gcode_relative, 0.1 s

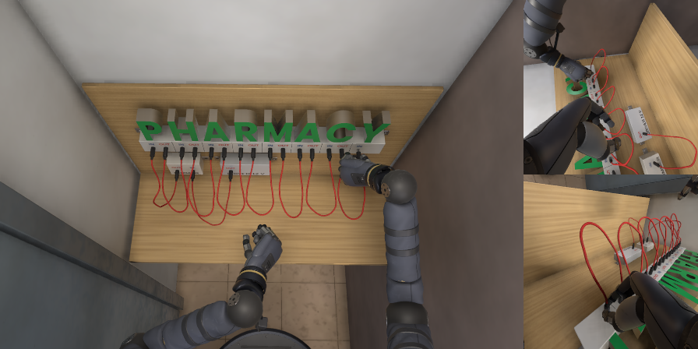R 647 -226 300, 80 -23 -55, -9 86 -49, 1, tips 14 34 124, 16 56 126, 6 45 63, -10 43 56, -22 41 51. L 443 43 294, 70 42 -57, -51 86 1, 10, tips 15 -29 125, 16 -65 125, 6 -43 74, -10 -41 66, -21 -39 60. Base. Camera 190 21 1287, 39 1 -92, 2 -100 0

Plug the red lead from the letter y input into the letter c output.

T1 G91 G1 X1.0 Y-0.5 Z0.1 A0.0 B0.0 C0.0 S0.0
T2 G91 G1 X0.0 Y0.0 Z0.0 A0.0 B0.0 C0.0 S10.3
